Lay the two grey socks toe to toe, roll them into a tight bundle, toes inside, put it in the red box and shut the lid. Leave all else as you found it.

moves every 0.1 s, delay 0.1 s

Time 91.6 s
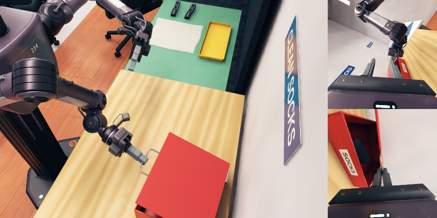C551 R488702352580529448528405489006e428614362 L474661430486500401468595504040e417647546

R493541503501499503500e511529502
R496531502501500502500e508525494
R497521501501500502500e504516493
R498514501e502509495
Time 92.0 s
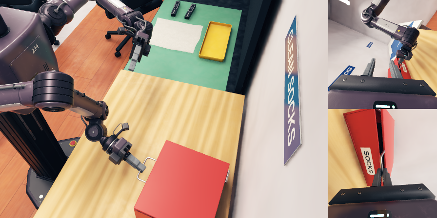C551 R486716352579533449531406488006e432626361 L474661430486500401468595504040e417647546

R498507501e501504497
hold
hold
hold
R498501501501500501524
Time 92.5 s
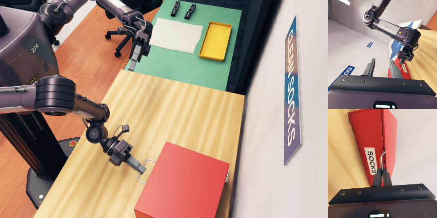C551 R486718352579533449531406488005e433627361 L474661430486500401468595504040e417647546

R497501502501500502500
R497501502501500502500
R495500502502500503500
R491497504503500506500
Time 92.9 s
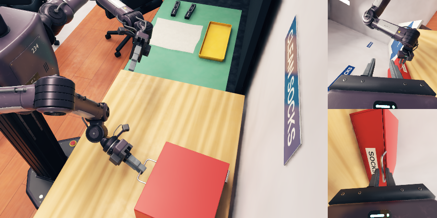C551 R486718353578536449534407486029e432625359 L474661430486500401468595504040e417647546

R487495506503500508500
R485492508503500509500
R484488509504500509500
R486480508504500509500
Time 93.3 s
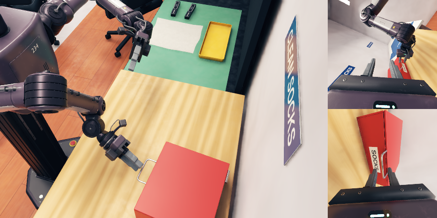C551 R480714357573548451545413482029e428616354 L474661430486500401468595504040e417647546

R489473506503500508500
R492472504503500505500
R495476502502500503500e481474493
R497486501e488482501
